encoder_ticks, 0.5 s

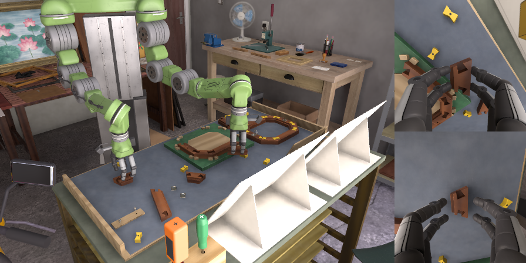R joints -27 20 52 27 134 129 -44, 540 38 940, -8 -3 -100, -91 -41 9, 50, tips 18 -33 147, 18 33 147, -18 33 147, -18 -32 146. L joints 35 11 61 33 135 131 -94, 510 489 975, 5 -2 -100, 98 -20 5, 35, tips 18 25 146, 18 -26 146, -18 -25 146, -18 26 146. Torso joints 776. Base. Camera 1588 161 1633, -88 13 -46, 16 99 -2
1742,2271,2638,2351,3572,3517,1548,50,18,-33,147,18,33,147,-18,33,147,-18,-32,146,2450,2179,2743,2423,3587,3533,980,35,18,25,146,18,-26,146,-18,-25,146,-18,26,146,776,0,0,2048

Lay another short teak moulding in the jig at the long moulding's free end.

1742,2272,2637,2351,3573,3515,1548,50,18,-33,147,18,33,146,-18,34,147,-18,-33,146,2559,1939,2829,2662,3455,3659,1481,20,18,13,143,18,-7,140,-18,-4,140,-18,7,140,776,0,0,2048
